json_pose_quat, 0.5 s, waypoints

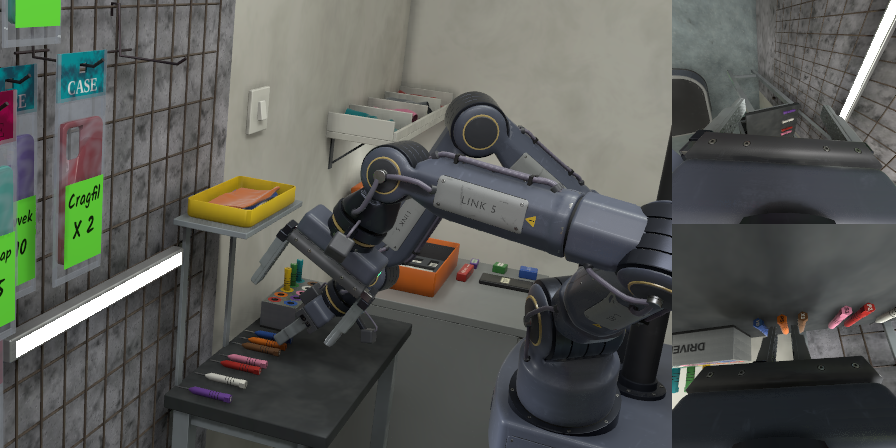R 590 -14 32, 71 6 -71, -4 100 4, 19. L 372 432 290, 50 -2 -87, 86 7 50, 110. Base. Camera -66 1416 713, 36 -89 -28, -91 -40 10
{"right": {"position": [0.590, -0.014, 0.032], "rotation": [0.383, -0.013, 0.923, 0.024], "gripper": 0.019}, "left": {"position": [0.372, 0.432, 0.290], "rotation": [0.195, 0.660, 0.705, 0.171], "gripper": 0.110}, "base": [0.000, 0.000, 0.000]}

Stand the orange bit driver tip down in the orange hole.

{"right": {"position": [0.607, -0.012, 0.017], "rotation": [0.382, -0.037, 0.923, 0.016]}, "left": {"rotation": [0.195, 0.660, 0.705, 0.172]}}
